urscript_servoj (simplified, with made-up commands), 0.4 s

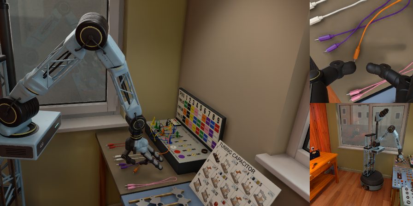R joints 13 39 23 125 -21 14 32, 600 108 822, 8 17 -98, 99 -13 6, 19, tips 0 -23 158, 30 122 159, 0 20 160, -30 124 157. Torso joints 500. Base. Camera 608 -1118 1631, 4 93 -35, 100 -2 8
servoj([0.2317, 0.6817, 0.4090, 2.1761, -0.3695, 0.2450, 0.5592])
rq_move(223)
set_thumb([0.000, -0.023, 0.158])
set_index([0.030, 0.122, 0.159])
set_middle([0.000, 0.020, 0.160])
set_ring([-0.030, 0.124, 0.157])
set_torso([0.500])
set_base([0.000, 0.000, 0.0000])

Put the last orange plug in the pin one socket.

servoj([0.2757, 0.7096, 0.4075, 2.1988, -0.4033, 0.2040, 0.5027])
rq_move(222)
set_index([0.030, 0.125, 0.157])
set_ring([-0.030, 0.126, 0.157])
set_base([0.000, 0.000, -0.0003])
